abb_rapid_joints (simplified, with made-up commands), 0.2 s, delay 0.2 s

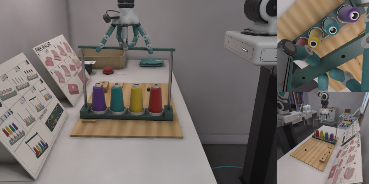R joints -10 26 99 0 55 103, 596 96 283, -1 0 -100, -6 -100 0, 22, tips 0 -21 132, 100 -33 140, 10 16 132, -11 15 132, -89 -29 145. Torso joints 729. Base. Camera 562 1058 471, -1 -94 -35, -100 1 1
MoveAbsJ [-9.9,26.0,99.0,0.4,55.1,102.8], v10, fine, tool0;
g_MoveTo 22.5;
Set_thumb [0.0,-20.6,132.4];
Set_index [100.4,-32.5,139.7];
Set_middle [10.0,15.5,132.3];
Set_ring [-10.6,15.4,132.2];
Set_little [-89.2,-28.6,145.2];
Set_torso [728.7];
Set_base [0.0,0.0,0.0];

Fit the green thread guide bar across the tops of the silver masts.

MoveAbsJ [-9.8,26.8,99.4,0.4,53.9,102.8], v30, fine, tool0;
g_MoveTo 7.7;
Set_thumb [0.0,-12.7,126.6];
Set_index [100.3,-32.3,140.1];
Set_middle [11.0,6.5,127.3];
Set_ring [-11.1,6.7,127.9];
Set_little [-89.1,-28.5,145.3];
Set_base [-0.1,0.1,0.0];
